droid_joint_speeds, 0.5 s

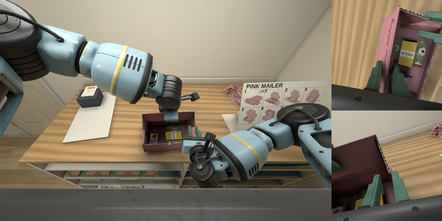R joints 89 27 -124 132 -12 -109 119, 421 -121 134, 97 -3 -25, -4 -100 -4, 22. L joints 125 6 -119 102 82 -56 9, 466 -30 179, 41 -10 -91, -91 0 -41, 19. Torso joints 503. Base. Head 0 46. Camera 114 0 569, 70 0 -72, 0 -100 0

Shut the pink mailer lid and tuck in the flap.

[-0.02, 0.12, 0.02, 0.04, -0.07, 0.07, -0.05, 0.80, -0.01, 0.00, -0.01, -0.01, -0.01, 0.00, 0.02, 0.84, -0.001, 0.000, 0.000, 0.000, 0.00, 0.00]
